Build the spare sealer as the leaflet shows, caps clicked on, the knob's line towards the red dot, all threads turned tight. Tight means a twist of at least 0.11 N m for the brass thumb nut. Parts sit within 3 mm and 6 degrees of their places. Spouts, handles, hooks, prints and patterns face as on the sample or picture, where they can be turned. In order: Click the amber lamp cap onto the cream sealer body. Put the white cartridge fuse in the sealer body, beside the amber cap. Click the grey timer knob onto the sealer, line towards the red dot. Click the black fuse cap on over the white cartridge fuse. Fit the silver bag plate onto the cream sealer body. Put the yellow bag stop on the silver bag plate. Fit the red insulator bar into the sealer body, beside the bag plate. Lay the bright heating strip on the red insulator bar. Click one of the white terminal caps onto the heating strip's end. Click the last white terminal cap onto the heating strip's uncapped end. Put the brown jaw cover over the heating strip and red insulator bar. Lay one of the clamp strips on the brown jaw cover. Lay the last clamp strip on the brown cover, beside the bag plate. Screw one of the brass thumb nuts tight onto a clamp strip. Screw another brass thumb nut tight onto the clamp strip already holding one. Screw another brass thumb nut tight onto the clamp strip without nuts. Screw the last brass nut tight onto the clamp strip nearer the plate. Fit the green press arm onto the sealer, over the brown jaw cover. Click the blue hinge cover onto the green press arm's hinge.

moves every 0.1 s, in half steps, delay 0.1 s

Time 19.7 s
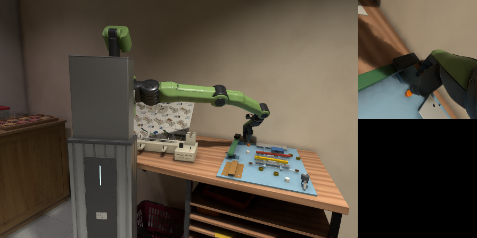C511 R612595573497600500487499599016t515525624i515568625m506544574r490540566e555526528

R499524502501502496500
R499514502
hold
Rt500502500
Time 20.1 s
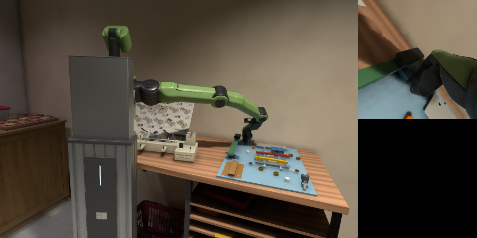C511 R612599573500600500488500599016t515525624i515568625m506544574r490540566e555527527

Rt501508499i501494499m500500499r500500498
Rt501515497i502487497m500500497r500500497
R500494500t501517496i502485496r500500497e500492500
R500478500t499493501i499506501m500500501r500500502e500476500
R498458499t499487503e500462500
